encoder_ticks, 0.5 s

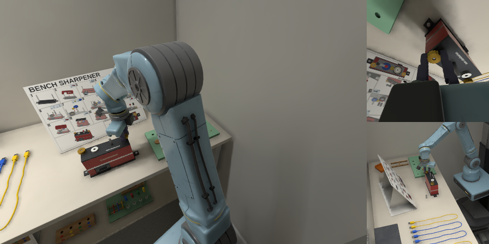R joints 2 16 5 106 -20 69 120, 502 16 114, 0 0 -100, -70 71 0, 23. Torso joints 352. Base. Camera 5 130 550, 59 -50 -64, -64 -76 0
2072,2227,2104,3253,1817,2829,3416,23,352,0,0,2048

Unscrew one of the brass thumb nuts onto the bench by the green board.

2127,2236,2189,3244,1787,2833,2914,33,352,0,0,2048
